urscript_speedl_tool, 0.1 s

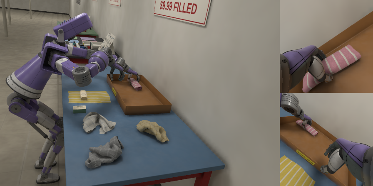R -109 523 1524, -4 100 6, 89 1 46, 39, tips 15 20 124, 21 74 126, 4 74 125, -13 74 122. L 29 656 1865, 18 98 2, -93 18 -31, 49, tips 16 -14 124, 21 -79 125, 4 -78 125, -13 -78 122. Base. Camera 694, 5 37 93, 99 -12 0

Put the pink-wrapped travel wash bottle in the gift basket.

speedl(in_tool([0.000, 0.000, 0.000, 0.00, 0.00, 0.00]), a=5) # right
rq_move(151) # right
set_thumb([0.000, 0.000, 0.000]) # right
set_index([0.000, 0.000, 0.000]) # right
set_middle([0.000, 0.000, 0.000]) # right
set_ring([0.000, 0.000, 0.000]) # right
speedl(in_tool([-0.005, 0.001, 0.007, -0.09, -0.03, 0.01]), a=5) # left
rq_move(164) # left
set_thumb([0.000, 0.000, 0.000]) # left
set_index([0.000, 0.000, 0.000]) # left
set_middle([0.000, 0.000, 0.000]) # left
set_ring([0.000, 0.000, 0.000]) # left
set_base([0.000, 0.000, 0.00])
